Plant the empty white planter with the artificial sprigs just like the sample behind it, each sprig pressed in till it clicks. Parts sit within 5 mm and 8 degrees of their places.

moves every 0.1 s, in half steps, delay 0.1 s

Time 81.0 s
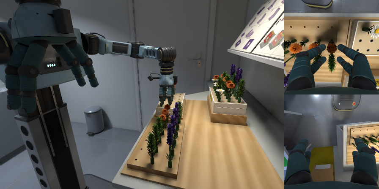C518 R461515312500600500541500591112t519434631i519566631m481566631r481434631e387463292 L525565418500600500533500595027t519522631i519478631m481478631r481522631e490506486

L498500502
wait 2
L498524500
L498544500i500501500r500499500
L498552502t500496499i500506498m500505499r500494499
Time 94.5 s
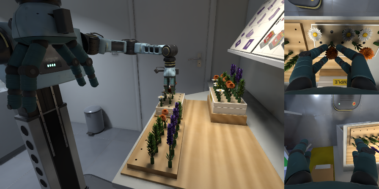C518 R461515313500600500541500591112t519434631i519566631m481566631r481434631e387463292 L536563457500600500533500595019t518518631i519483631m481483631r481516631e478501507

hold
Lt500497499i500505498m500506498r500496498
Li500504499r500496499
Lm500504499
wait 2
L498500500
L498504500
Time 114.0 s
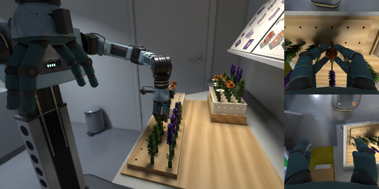C518 R461515312500600500541500591112t519434631i519566631m481566631r481434631e387463292 L516573390500600500533500595014t519515631i519485631m481484631r481514631e493512463

hold
L499498504
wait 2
Lm500506498
Lt500496499
Lr500494498
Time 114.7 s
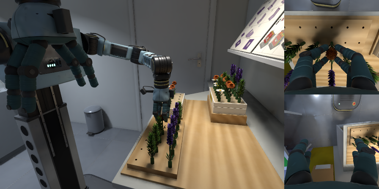C518 R461515312500600500541500591112t519434631i519566631m481566631r481434631e387463292 L516573390500600500533500595013t519515631i519485631m481484631r481514631e493512464

Li500506498
L498486502
L498460502m500506498
L499434508i500507498
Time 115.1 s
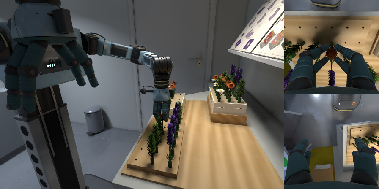C518 R461515312500600500541500591112t519434631i519566631m481566631r481434631e387463292 L516572390500600500533500595013t519514631i519485631m481485631r481514631e493512464

L501416518m500507498
L506410537m500507497r500493497
L511408560t500496498i500507497e505456545
L516410583
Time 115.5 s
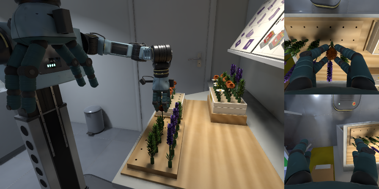C518 R461515312500600500541500591112t519434631i519566631m481566631r481434631e387463292 L516560393500600500533500595012t519514631i519486631m481485631r481514631e494508466

L519414602r500493498
L521420616
L522428625
L525434631
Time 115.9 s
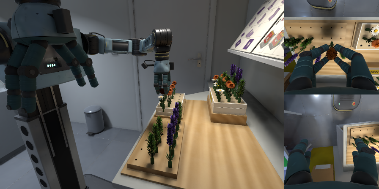C518 R461515312500600500541500591112t519434631i519566631m481566631r481434631e387463292 L519546407501600499533500595012t519514630i519486630m481485630r481514631e493501479

L526442635
L526450639
L525456641
L527464644
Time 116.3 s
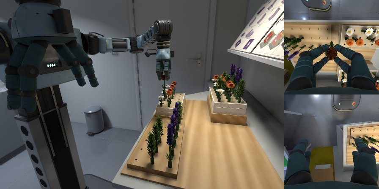C518 R461515312500600500541500591112t519434631i519566631m481566631r481434631e387463292 L524536429500600499533501595011t519514630i519486630m481485630r481514631e487497495

L527474646
L527484646
L527492646
L527504644
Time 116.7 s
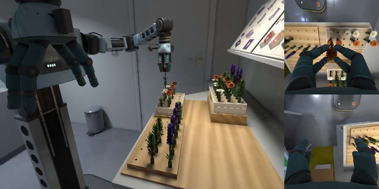C518 R461515313500600500541500591112t519434631i519566631m481566631r481434631e387463292 L529531452500600499533501595011t519514630i519486630m481485630r481514631e478495508

L525516641
L524530635
L522542625
L518556606
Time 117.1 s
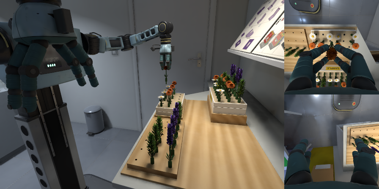C518 R462515313500600500541500591112t519434631i519566631m481566631r481434631e387463292 L533533476500600499533501595011t519514630i519486630m481485630r481514631e469494516

L513570585
L509578558
L505578535
L502564516
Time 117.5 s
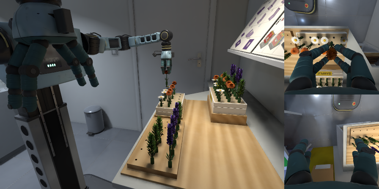C518 R462515313500600500541500591112t519434631i519566631m481566631r481434631e387463292 L536544491500600499533501595011t519514630i519486630m481485630r481514631e465494519

L499538506
hold
hold
hold
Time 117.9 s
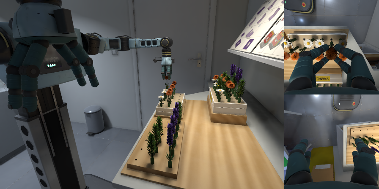C518 R462515313500600500541500591112t519434631i519566631m481566631r481434631e387463292 L537552493500600500533500595012t519514630i519486631m481485630r481514631e464494519

hold
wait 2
L497498495
hold
hold
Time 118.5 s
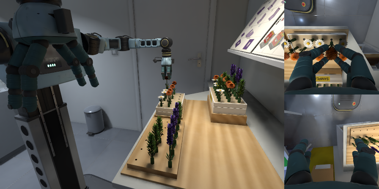C518 R462515313500600500541500591112t519434631i519566631m481566631r481434631e387463292 L537552493500600500533500595013t519514630i519485631m481485630r481514631e464494519

hold
hold
L496518501
L498534502
L498540502
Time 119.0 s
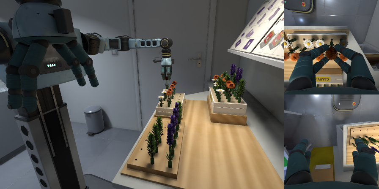C518 R462515313500600500541500591112t519434631i519566631m481566631r481434631e387463292 L536554493500600500533500595013t519514630i519485631m481485630r481514631e464494519

L498532500
L496524499
L496518499
L496512499
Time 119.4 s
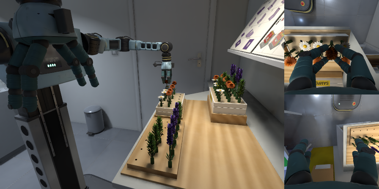C518 R462515313500600500541500591112t519434631i519566631m481566631r481434631e387463292 L537560493500600500533500595013t519514630i519485631m481485630r481514631e465495519

Lt499496499i501508498m501507498r501491497
Lt499497499i501506498m501506498r501493497
Lt499498500i501505499m501505499r501494498
L498498500r501494498
Lr501494498
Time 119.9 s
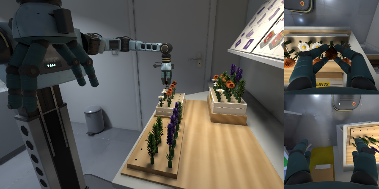C518 R462515313500600500541500591112t519434631i519566631m481566631r481434631e387463292 L536561493500600500533500595014t519515631i519485631m481484631r481515631e465495519

L498504500t500497499i501506498m501505498r501494498
L498518500
L498526500
L498526500
L498516498
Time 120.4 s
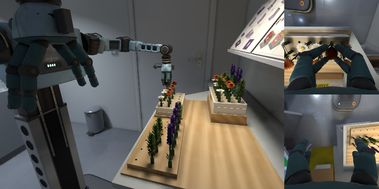C518 R462515313500600500541500591112t519434631i519566631m481566631r481434631e387463292 L536563493500600500533500595014t519515631i519485631m481484631r481515631e465496519

hold
L498510500t500496499i501506498m501506498r501492497
Li501507498m501506498r501491497
Li501507498m501507498r501491497
Li501507498m501507498r501491497
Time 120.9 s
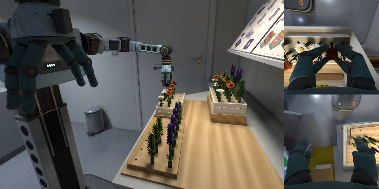C518 R461515312500600500541500591112t519434631i519566631m481566631r481434631e388463292 L537564493501600500532500595013t519515631i519486631m481485630r481515631e465496518

L498508500i501507498m501507498r501491497
L498500500i501507498m501507498r501491497
L498492500
L498492500
L498492500
hold
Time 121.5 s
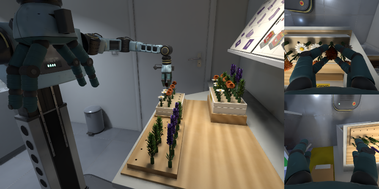C518 R462515313500600500541500591112t519434631i519566631m481566631r481434631e388463292 L537564493500600500533500595013t519515631i519485631m481485630r481515631e465496519

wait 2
L496496499i501506498m501505498r501493498
L496498499t500499499i500502499m500502499r500498499
Lt500501500i500499500m500499500r500501500
L496494499t500504500i500497500m500497500r500503500
L498466500t500504500i500496500m500496500r500504500
L497436495
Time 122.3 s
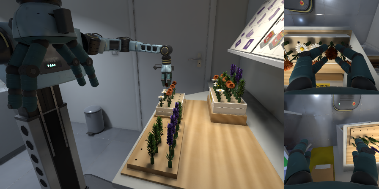C518 R462515313500600500541500591112t519434631i519566631m481566631r481434631e387463292 L536563493500600500533500595018t519517631i519483631m481482631r481517631e465496519

L492416474t500502500m500499500
L486414447t500503500i500497500m500498500r500504500
L478426416m500498500r500503500
L474444389e529500480
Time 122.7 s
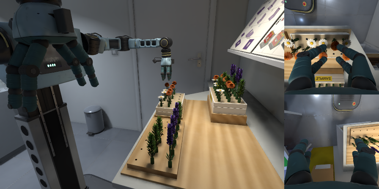C518 R461515313500600500541500591112t519434631i519566631m481566631r481434631e387463292 L535551488501600500533500595025t519520631i519480631m481480631r481520631e465494519

L469464370e540504474
L466478361t499501500e546506466
L465492359
L465500357
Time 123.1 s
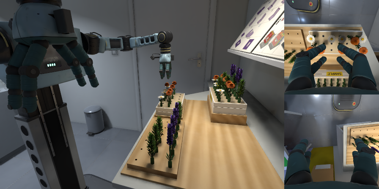C518 R462515313500600500541500591112t519434631i519566631m481566631r481434631e388462292 L531545467501600500532499595027t519522631i519478631m481479631r481522631e470495515

L465508357
L465514355
L465518357
L465520357
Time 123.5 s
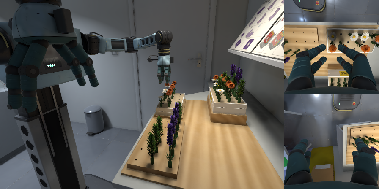C518 R462515313500600500541500591112t519434631i519566631m481566631r481434631e388463292 L526546443500600501532499595028t518522631i519478631m481478631r481522631e479498506

L467522359e554518409
L467524359
L467526359
L465528359
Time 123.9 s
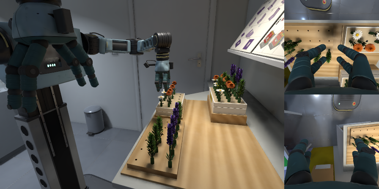C518 R462515312500600500541500591112t519434631i519566631m481566631r481434631e387463292 L521550420500600501532499595028t518522631i519478631m481478631r481522631e489501492

L467528359
L466530361
L468532364
L469532370e504512379
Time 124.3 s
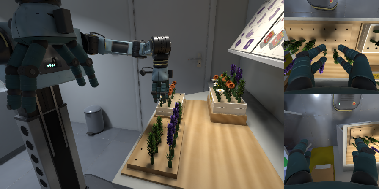C518 R461515312500600500541500591112t519434631i519566631m481566631r481434631e387463292 L516555397500600501533499595028t518522631i519478631m481478631r481522631e494505472

L472530389
L477526412
L486518445
hold
